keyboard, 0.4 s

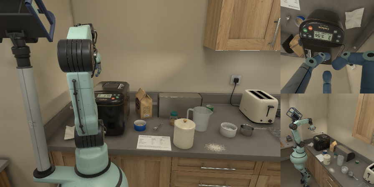R -257 262 971, 2 94 35, -91 -12 39, 9, tips 0 0 146, 16 10 108, -16 9 109. Base. Camera 699, 0 37 93, 100 1 0

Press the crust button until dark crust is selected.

> d5 r7 s2
